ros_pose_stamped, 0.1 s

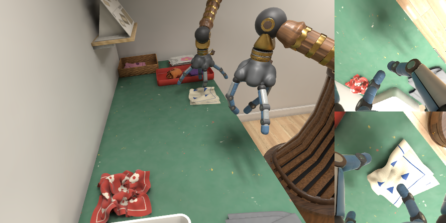R 637 -265 77, 0 -10 -99, -2 99 -10, 80, tips 0 -65 179, 140 0 161, 0 34 177, -140 0 160. L 599 293 218, 17 0 -98, -98 -2 -17, 15, tips 0 5 176, 139 0 161, 0 -29 179, -140 0 160. Base. Camera 869 934 644, 0 -85 -52, -99 7 -10
right_pose: {position: {x: 0.6368, y: -0.2649, z: 0.0771}, orientation: {x: -0.008, y: 0.999, z: -0.051, w: 0.001}}
right_gripper: {position: 0.0795}
right_thumb: {thumb_x: 0.0000, thumb_y: -0.0646, thumb_z: 0.1790}
right_index: {index_x: 0.1401, index_y: -0.0001, index_z: 0.1606}
right_middle: {middle_x: -0.0004, middle_y: 0.0345, middle_z: 0.1773}
right_ring: {ring_x: -0.1400, ring_y: 0.0001, ring_z: 0.1605}
left_pose: {position: {x: 0.5991, y: 0.2934, z: 0.2177}, orientation: {x: -0.711, y: 0.698, z: -0.062, w: 0.061}}
left_gripper: {position: 0.0148}
left_thumb: {thumb_x: 0.0000, thumb_y: 0.0053, thumb_z: 0.1759}
left_index: {index_x: 0.1395, index_y: 0.0002, index_z: 0.1608}
left_middle: {middle_x: 0.0003, middle_y: -0.0292, middle_z: 0.1790}
left_ring: {ring_x: -0.1404, ring_y: -0.0001, ring_z: 0.1604}
base: {forward: 0.0000, left: 0.0000, turn_left: 0.000}

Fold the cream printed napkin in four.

right_pose: {position: {x: 0.6367, y: -0.2649, z: 0.0772}, orientation: {x: -0.008, y: 0.999, z: -0.051, w: 0.001}}
right_gripper: {position: 0.0894}
right_thumb: {thumb_x: 0.0000, thumb_y: -0.0647, thumb_z: 0.1790}
right_index: {index_x: 0.1392, index_y: -0.0001, index_z: 0.1605}
right_middle: {middle_x: -0.0004, middle_y: 0.0455, middle_z: 0.1783}
right_ring: {ring_x: -0.1398, ring_y: 0.0001, ring_z: 0.1600}
left_pose: {position: {x: 0.5990, y: 0.2936, z: 0.2177}, orientation: {x: -0.711, y: 0.698, z: -0.062, w: 0.061}}
left_gripper: {position: 0.0146}
left_thumb: {thumb_x: 0.0000, thumb_y: 0.0052, thumb_z: 0.1756}
left_index: {index_x: 0.1400, index_y: 0.0002, index_z: 0.1603}
left_middle: {middle_x: 0.0003, middle_y: -0.0294, middle_z: 0.1792}
left_ring: {ring_x: -0.1399, ring_y: -0.0001, ring_z: 0.1600}
